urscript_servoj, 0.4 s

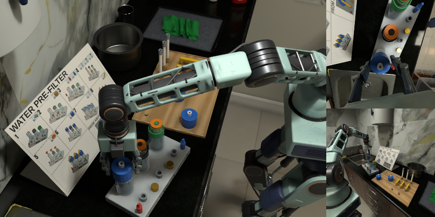R joints -46 55 -32 57 27 75 95, 584 334 158, 0 0 -100, -97 -22 0, 69. Torso joints 405. Base. Camera 370 883 1082, 11 -65 -75, -98 -17 0
servoj([-0.8001, 0.9633, -0.5628, 0.9866, 0.4684, 1.3025, 1.6662])
rq_move(127)
set_torso([0.405])
set_base([0.000, 0.000, 0.0000])

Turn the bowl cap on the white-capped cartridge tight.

servoj([-0.7225, 0.9317, -0.3873, 0.9858, 0.3223, 1.2739, 0.8687])
